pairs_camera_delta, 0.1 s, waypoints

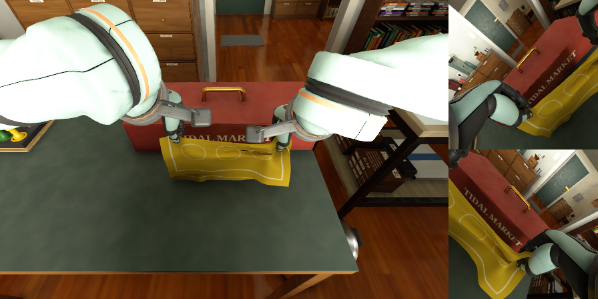R 100 -5 382, 0 67 75, 3 -75 67, 0, tips 10 38 102, 17 44 104, 3 48 105. L -85 -23 362, 0 66 75, -2 75 -66, 0, tips 13 -36 103, 18 -45 105, 4 -44 104. Base. Head 0 28. Camera 402, 0 -67 -75

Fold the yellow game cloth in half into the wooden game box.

R: position x=+0 y=+0 z=+0 rotation rx=+0.2 ry=+0.3 rz=+0.2 thumb thumb_x=+7 thumb_y=+25 thumb_z=-14 index index_x=-1 index_y=-17 index_z=-9 middle middle_x=+1 middle_y=-9 middle_z=-4 | L: position x=+0 y=+0 z=+0 rotation rx=+0.0 ry=+0.1 rz=-0.1 thumb thumb_x=+5 thumb_y=-27 thumb_z=-16 index index_x=-3 index_y=+19 index_z=-10 middle middle_x=+1 middle_y=+8 middle_z=-4 | base forward=+0 left=+16 turn_left=+0.0 | head pan=+0.2 tilt=+0.0
